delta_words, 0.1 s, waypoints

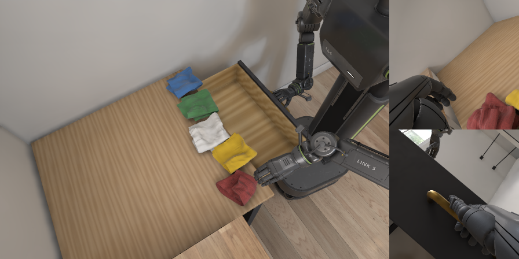R 304 1121 727, -67 55 -50, -44 -84 -32, 0, tips 54 80 67, 20 68 88, 4 71 93, -11 66 89, -27 58 76. L 161 826 292, -25 97 0, 90 24 35, 68, tips 12 1 105, 18 -79 105, 3 -80 105, -11 -80 102, -23 -80 90. Base. Camera 1802, -8 87 48, 100 9 0

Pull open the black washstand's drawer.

R right 7 away 4 tipnear 1 cw 2 tipleft 1t500499501i499500500m500500500r500500500l501495498 L right 1 tipaway 0 open 1t500500500i500500500m500500500r500500500l500499499 B500500500
